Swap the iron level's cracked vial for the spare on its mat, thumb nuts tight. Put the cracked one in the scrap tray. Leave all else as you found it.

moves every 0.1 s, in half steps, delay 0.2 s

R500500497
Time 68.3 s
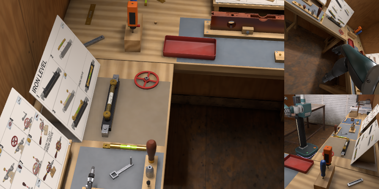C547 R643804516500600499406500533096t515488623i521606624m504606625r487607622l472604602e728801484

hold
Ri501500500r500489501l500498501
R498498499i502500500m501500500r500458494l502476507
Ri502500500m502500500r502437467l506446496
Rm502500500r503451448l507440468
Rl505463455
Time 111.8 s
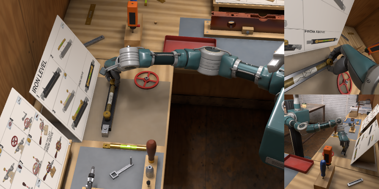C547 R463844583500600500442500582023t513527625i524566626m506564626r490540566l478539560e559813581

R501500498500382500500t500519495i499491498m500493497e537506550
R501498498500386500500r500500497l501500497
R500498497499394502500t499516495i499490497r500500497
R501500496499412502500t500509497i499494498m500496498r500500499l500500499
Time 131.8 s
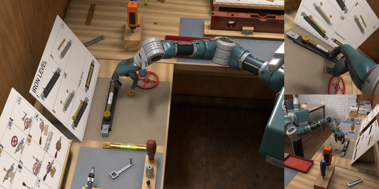C547 R475839569500600500402500521038t514520624i524573625m506573625r490540565l479539559e573818599

R453500410500530500500
R453500413500528500500
R458500423502524501500e455470414
R470500440502518501500e471466436
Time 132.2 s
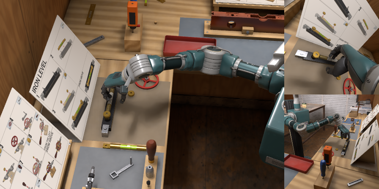C547 R466839551500600499409501541038t514520624i524573625m506573625r490540566l479539560e560814583

R483498465502512501500e481472458
R495498485e490484481
Re497494495
hold
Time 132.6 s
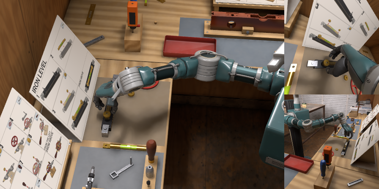C547 R460839541500600500414500551038t514520624i524573625m506573625r490540566l479539560e553808569

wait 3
R501500498
R500500500
hold
hold
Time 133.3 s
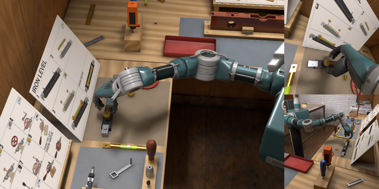C547 R460839541500600500414500551038t514520624i524573625m506573625r490540566l479539560e553808569

hold
R503512497e499500502
R503526497t501502500i500498500m500498500e499500504
R503530497t501507499i499497500m500496499e500500506
R503524497t500501500i500499500m500498500e500500503
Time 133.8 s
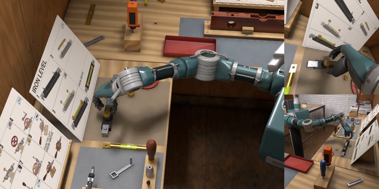C547 R460839541500600500414500551038t514520624i524573625m506573625r490540566l479539560e553808569

R503512497t500503500i500496500m500495500e499496502
R501504498500498500500t500502501
Ri500496500m500495500
R501498498500496500500t500504500i500496500m500495500
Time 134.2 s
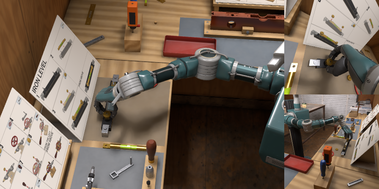C547 R460845541500600500414500551031t515524624i524570625m506569625r490540566l479539560e553807570

R501500498500494500500t500505500i500496500m500495500
R503500497500486500500t499500500i500496500m500501500e504498511
R503500497500454500500t500506499i499498500m500497499
R501500498500418500500t501518495i499493498m499491497r500501498l500500498
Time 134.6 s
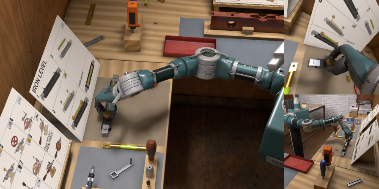C547 R459844541500600500413500549023t515527625i524565625m507564626r490540566l479539560e554807571

R503500500500398500500t503528490i498487496m499485494r500500497
R503500500500394500500t503530488i498485494m499485493l501500497e514516527
R503500497500396500500i498483494m500484493r500500497
R503498497500400500500r500500497l501501497
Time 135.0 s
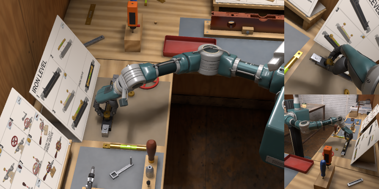C547 R460845541501600500400501504020t516530624i524565626m506563625r490540564l479539558e557810578

R504498495499424502500t501528488i497482494r500500497
Rr500500497l500500498
R505500494500488500500i497483494r500500497l500500498
hold
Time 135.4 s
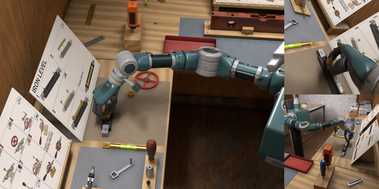C547 R459844541500600500418500443019t516530624i524565625m507563625r491540561l479540555e556811577

hold
R503500497500500500500m498484493r499501499l500501499
hold
hold
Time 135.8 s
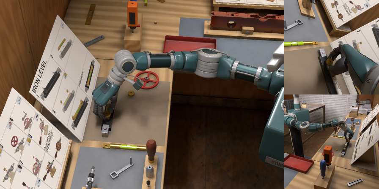C547 R459845541499600500421500439019t515530624i524564625m507563625r491540558l479540553e556811576

Rt503529489r500501499l500501499
Rt502524492i498487496m500487495
R503498497500496500500t501509498i499495499m500495499
R505498497500492497500t500499500i500501500m500501500r500499501l500499501
R505498497500490497500i500501500
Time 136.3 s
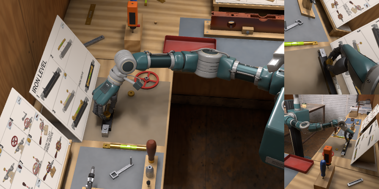C547 R459844541499600500421499439019t515530624i524564625m506563625r490541557l478542551e556812576

R504500495500496500500t500499499i500501499m500501499
R503500497500528500500t500498500i500502500m500502500
R504498498500566500500t500496500i500504500m500505500r500500501
R504498498500590500500t500496500m500506500r500500502l500500502
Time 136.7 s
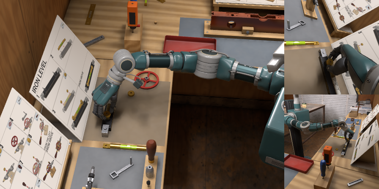C547 R459845540500600500423500436024t515527624i524567625m506565625r490540558l478541552e555811574

R503498497500598500500m500503499r500501504l501498503
R500498497500600500500t500501500i499499500m500498499r500500508l501499507
R500498494500608500500t500505500i499495500m500495500r500500506
R500498494500618500500
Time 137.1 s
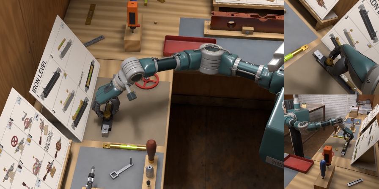C547 R460845541501600500400501492032t515523624i524570625m506571625r490541561l479539555e558810580

R501498496502592501500i500495500m500496500l500500501e470470433
R503498497502546501500t500503500i500501500m500495500
R503498500500484500500t500499500i500499500m500499500
R503500500500432497500t501506499i499496499m500497499r500500499l500500499e519508545
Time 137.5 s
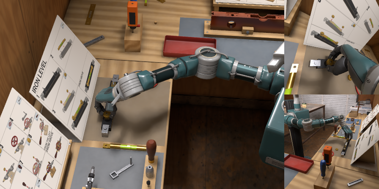C547 R459844540500600500417500555024t515527624i524566626m506566625r490540566l479539560e553806570

R503500500501404498500t501512497i499493498m500494497r500500497l501500497
R503498500500396500500t501513496i499492498m500494497
R503498497499396502500t500513496r500500497l501500497
R503498497499400502500t500512497i499491498m500494498r500500497
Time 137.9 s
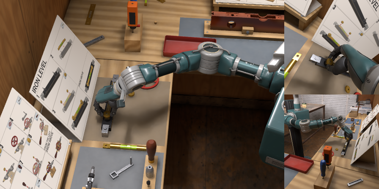C547 R460845541501600500401501514021t516530624i523566625m506564625r490540564l479539558e556806577

R503498497499406502500t500511497l500500498
R501498496500420500500t500506499i499495499m500497499r500500499l500500499e485482471
R502500494500446500500t500501500i500499500m500499500r500500501l500500501
R503498497500488500500t501499500i500501500m500501500r500500502
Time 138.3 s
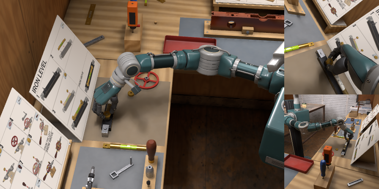C547 R460844541500600500414500449020t516530624i524566626m506564625r490540561l479539555e557811579

R503500497500538500500t500499500i500502500m500502500
R503498497500574500500t501499500i500503500m500503500
R503498497499590502500t501498500i500503500e510472522
R503498497499594502500e502486501
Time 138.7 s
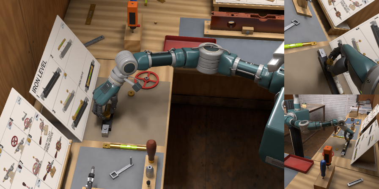C547 R460845541500600500413501451024t515528624i524568626m506566625r490540562l479539556e557807578

R500500497500596500500t499502500i500496500m500498500r500500504l500500503e485502474
R501502496500606500500t499504500i500494500m500495500
R500498497500614500500i500493499
R503500497502584501500t500499500i500498499m500498500
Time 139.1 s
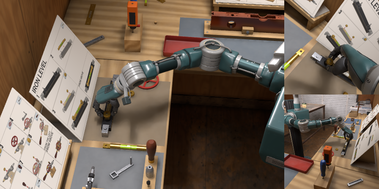C547 R460844541500600499401500514025t516528624i524568626m506567625r491540565l479539558e558805580

R501498496500536500500t502506499i499496499m500498499r500500499
R503500500501472498500t502512497i499494499m500495498r500500497l500500498
R503500500501424498500i499495499
R503500500500400500500t501512497i499494499m500494498r500500497l501500497
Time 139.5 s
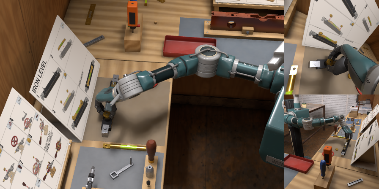C547 R459844540500600500417500555022t515528624i524564625m506565626r491540566l479539559e553803570

R503500500500398500500t501513497i499493498m500493497r500500497
R501500498500402500500t500515496i499492498m500492497l501501498e512504526
R501500498500404500500i498491497r499500497l500500498
R501498498500406500500l500500498
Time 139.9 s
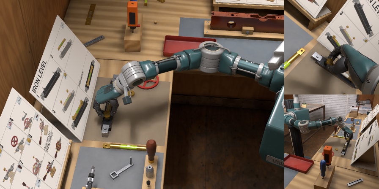C547 R460844540500600500400500493020t516530624i524565626m506565625r491540562l479539556e557807579

R503500497499422502500t500508498i499496499m500496498r500500499l500500499
R503500497499448502500t501500500i501500500m500499500r501500502l500500501
R503500497500494500500t500499500i501501500m500501500
R503500497498544499500t500499500i500502500m500502500r500500501
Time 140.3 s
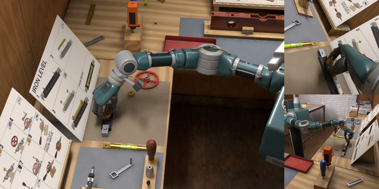C547 R459844541499600500420500439021t516529624i524565626m506565625r490540560l479540554e556809577

R504498498500580500500t500498500i500502500m500502500e514486533
R504498498500594500500t500498500i500503500m500503500
R501498496500598500500t500496500i500504500m500503500e496496492
R500498497499602502500t499505500i499498500m500495500r499500505l500499504
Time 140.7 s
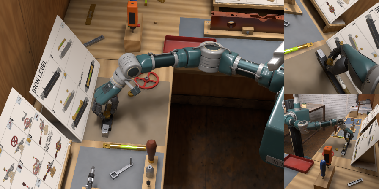C547 R460844541500600500405500468026t516527625i525568626m506568626r491540561l479540555e558808580

R498500496500612500500i499498500m500494500
R500498497500608500500m500494500
R502498494500570500500t500500499m500494500
R501500496500516500500t502504499i500497499m500498499
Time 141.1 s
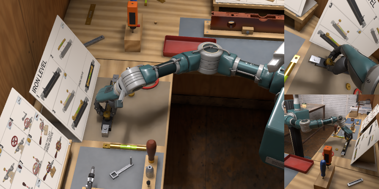C547 R460844541500600500408500539023t514528625i524568626m506564626r490540566l479539559e556806576

R501502498501456498500t503510498i500494499m500494497r500501498l500501499
R504500498501416498500t503517496i499492498m500492496r500500497l501500497
R504500498500400500500t502513497i499495499m500494497l501501497
R503500497500400500500t500513496i499493498m500493497r500500497
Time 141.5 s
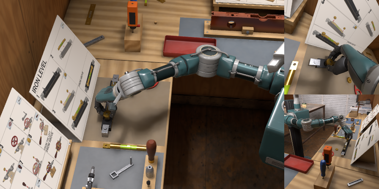C547 R460844541500600500408500539021t515529625i524565625m506564626r490540565l478539559e554805572

R501500496500402500500t500514496i499492498m500492497r500500497l501501498
R501500496500406500500t500515495i499491497r500500497l500500498e499486502
R501500496499410502500r500500497l500500498
R504498495499436502500r500501497l500500498
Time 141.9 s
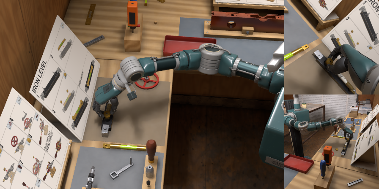C547 R460844541500600500404501472020t515530624i524566625m506564625r490540561l479540555e558810580

R504500495m500491496r500501497l500501498
R504500495500492500500
hold
Ri499492498r500501499l500501499
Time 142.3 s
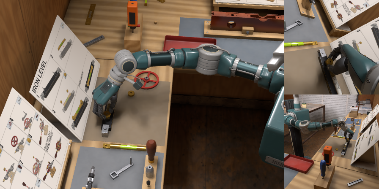C547 R459844541499600500420499440020t514530624i524565625m506564625r490541558l478541553e556808577

R504500495501498498500t501509498i499495499m500495498
R504500495501490498500t500502500i500499500m500499500r500499500l500499500
R502500494501500498500t500499500i500501500m500501500r500499501l500499501
R504502495501536498500t500499500i500501500m500501500e510492519
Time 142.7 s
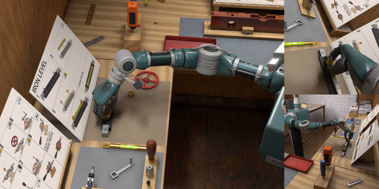C547 R459844541499600500421499438021t514530624i524566625m506564626r490541557l478542552e556808577

R503500497500572500500t500499500i500502500m500502500
R503500497500590500500t501498500i500503500m500502500
R501500498500594500500t501497500i500503500m500503500e498482499
R501500498500596500500t501503500i500499500m500497499r500500506l501499506e490494478
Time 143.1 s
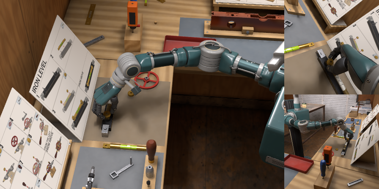C547 R460844540500600500407500463025t514527625i524568625m507567626r490540558l478541552e558807580

R500498497500604500500t501506500i500496500m500494499r500500508l501498507
R501498496500614500500
R501494496502588501500t500500499i500495500m499500500
Rt501507498i499499499m500499499
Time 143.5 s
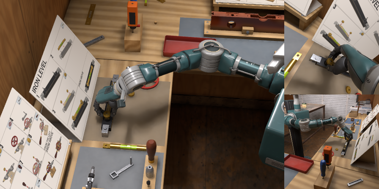C547 R460845541501600499405501531023t515528625i524567625m507565625r490540564l479539558e557804577

R501498498501478498500t502512497i499497499m500494498r500500498l500501498
R503498500501428498500t503518495i499495498m500491497r500500497l501500497
R503498500500402500500t503515496m500493497r500500497l501501497e528514563
R501498498500398500500t501512497i499495499m500495498r500500497l501501497
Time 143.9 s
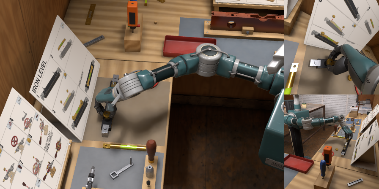C547 R460845540501600500411500545021t515529624i523566625m506565625r490540565l479539558e554802570

R501498498500400500500t500513496i499494498m500494497r500500497
R503500497499404502500t499515495i499493498m500493497r500500497l500500498
R503498497499408502500r500500497l500500498
R501498496499420502500t500508498i499496499m500496499r500500499l500500499e483502470
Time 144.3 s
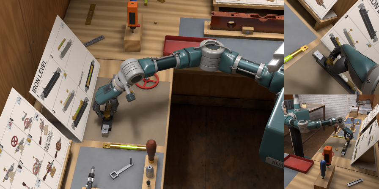C547 R460845541501600500403501478020t516530624i524566625m506564625r490540561l479540555e558806580

R502498494500446500500t501500500i500499500m500499500r500500501l500500501
R501498496502488501500t501499500i500501500m500501500
R503498497500540500500t500499500i500502500m500502500
R504498498500576500500t500499500i500503500m500502500r500500501
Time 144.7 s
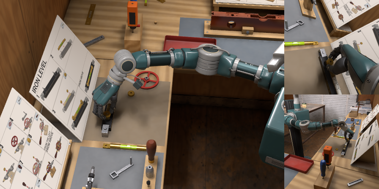C547 R459844541500600500423500437022t516529624i524567625m506565625r490540560l479540554e556808576

R503498497500592500500t501498500i500503500m500503500
R500500497500594500500e495494493
R500500497500598500500t499503500i500498501m500499500r500500505l500499505
R501502496500608500500t499505500i500497501m500499500
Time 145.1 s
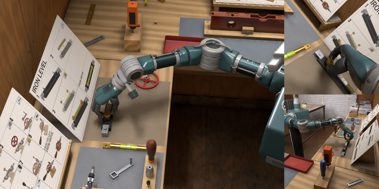C547 R460844540500600500402500482028t516526624i524570625m506568625r490540561l479540555e558805581

R501500496502612501500t499505500i500495500m499500500
R500498497502580501500t500499500i500493500m500501500
R501498498501530498500i500494500
R503500503501468498500t501507498i500498499m500497499
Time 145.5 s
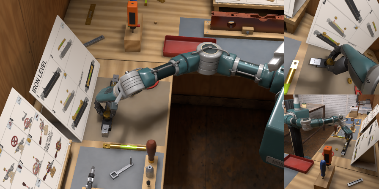C547 R460845540499600499414500551024t515529625i524566626m506568625r490540566l478539560e554803573

R504500501501420498500t501513497i499496498m500494498r500500497l501500497
R504500501500398500500
R502498501500396500500i499494498r500500497
R502498501500398500500t499512497i499493498m500495499r500500497l501500497
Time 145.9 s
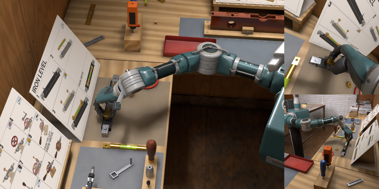C547 R460845540501600500403501525021t516530624i524565625m506567625r491540564l479539558e555804574

R502498501499402502500t499513496m500494498
R500500500499406502500t499514496i499493498l500500498e490498481
R501500498499426502500t499506498i499497499m500497499l500500501
R501498498500454503500t500499500i500501500m500501500r500500501
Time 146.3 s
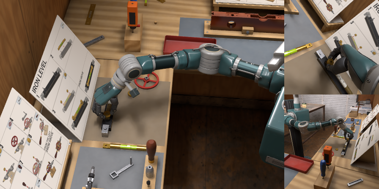C547 R460845540501600500409501459020t517530624i524564625m506566625r491540561l480539555e558810579

R501498498499504502500t500499500i500501500
R501498498500554500500t500498500i500502500m500502500r500500501
R501498498500584500500t499498500i500502500m500503500
R503500497500594500500t500497500i500503500m500504500e507492511
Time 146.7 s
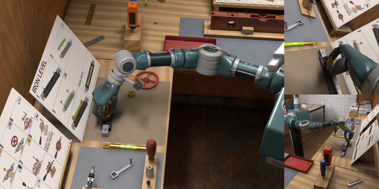C547 R460844541500600500418500443024t517528625i524566625m506567625r491540562l479539556e556808577

R501500496499598502500i500503500m500501500e492498488
R501500496499604502500t498505500i500495500m500496501r499500504l500500504
R500498494500614500500t498505500i500495500
R501500496500602500500t499505500i500494500m500495500
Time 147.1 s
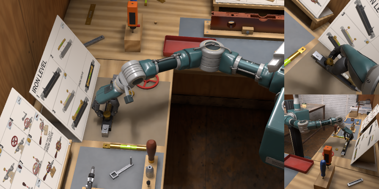C547 R460845541500600500400500505029t517526624i524570626m506570625r491540562l479539556e558807580

R501498496500562500500t500500499i499499500m500494500
R501500498501504498500t502502499i499498499m500499499
R503500500501446498500t502509498i499496499m500497498l500500499
R504500498501410498500t502515496i499493498m500495497r500500497l500500497
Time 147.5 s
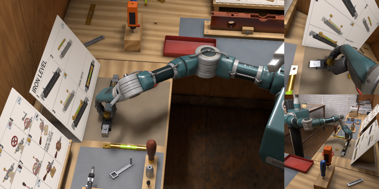C547 R459844540499600500418500557023t514527625i524565626m506565626r490540566l479539560e553804570

R503498500500396500500t501519495i499491498m500493498l501500497
R501500498500396500500t500517495r500500497
R501498498500400500500r500500497l501501497
R501500498500404500500t499516495m499493497
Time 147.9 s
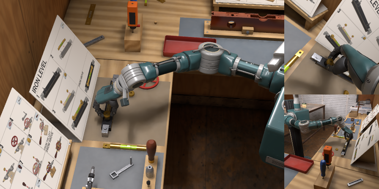C547 R460845540501600500400500501021t515529624i524565626m507565625r490540563l479539557e557807578

R503500497499414502500r500500497l500500498
R503500497497446500500r500501497l500500498e489476482
R503500497497478500500
R501498498
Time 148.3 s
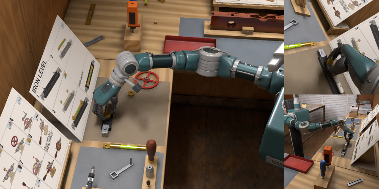C547 R460844540500600500418500442020t514529624i524564626m506565625r490540560l479540554e557811577

R501500498500500500500r500501498l500501498
Rt501516496
R503500497500496500500t500508498i499496499m500497499r500500499l501500500
R503500497500488500500t500500499i500501500m500501500r500499501l500499501
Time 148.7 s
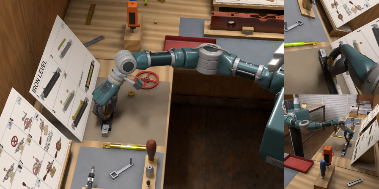C547 R460844540500600500421500439020t514529624i524564626m506565625r490541557l478540552e556808577

R501500498500508500500t500499500
R501498498501548498500t500499500i500501500m500502500r500500501l500500501
R501498498501580498500t500499500i500502500m500502500e515472529
R503498497500592500500t500497500i500503500m500503500
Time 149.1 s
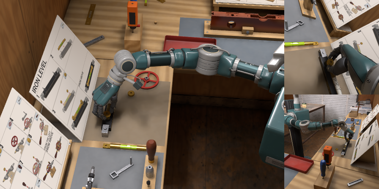C547 R460845540500600500419500441024t514527624i524566626m506566625r490540558l478540552e556808577

R503500497500594503500i500504500e500494497
R503500497499598502500t501504500i500494499m500496500r500500508l501499507e482514472
R500500494498608499500
R500494494500610500500t501505500i500496499m500495500
